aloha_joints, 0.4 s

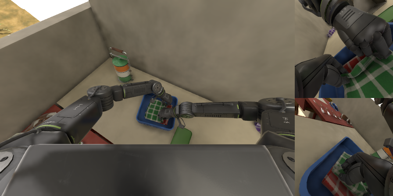R joints 58 54 -109 117 45 -25 5, 330 -105 836, 0 1 -100, 26 97 1, 1, tips 13 34 103, 20 47 105, 5 47 104, -8 36 47, -18 35 42. L joints 57 3 -92 63 93 -47 -57, 431 -133 836, -1 -1 -100, 25 97 -1, 0, tips 11 -30 105, 18 -41 105, 6 -42 105, -8 -36 47, -18 -35 43. Torso joints 823. Base. Head 0 60. Camera 121 -2 1476, 50 0 -87, 0 -100 0
[0.989, 0.051, -1.601, 1.095, 1.627, -0.819, -0.988, 0.00, 0.011, -0.030, 0.105, 0.018, -0.041, 0.105, 0.006, -0.042, 0.105, -0.008, -0.036, 0.047, -0.018, -0.035, 0.043, 1.005, 0.934, -1.896, 2.036, 0.782, -0.436, 0.080, 0.01, 0.013, 0.034, 0.103, 0.020, 0.047, 0.105, 0.005, 0.047, 0.104, -0.008, 0.036, 0.047, -0.018, 0.035, 0.042, 0.823, 0.000, 0.000, 0.000, 0.000, 1.046]

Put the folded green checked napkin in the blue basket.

[0.985, 0.029, -1.602, 1.076, 1.622, -0.815, -0.985, 0.01, 0.013, -0.030, 0.104, 0.020, -0.049, 0.105, 0.005, -0.049, 0.105, -0.008, -0.035, 0.052, -0.018, -0.033, 0.048, 1.008, 0.955, -1.910, 2.038, 0.790, -0.418, 0.061, 0.16, 0.013, 0.024, 0.104, 0.020, 0.055, 0.106, 0.005, 0.055, 0.105, -0.008, 0.034, 0.052, -0.018, 0.034, 0.048, 0.823, 0.000, 0.000, -0.001, 0.002, 1.046]
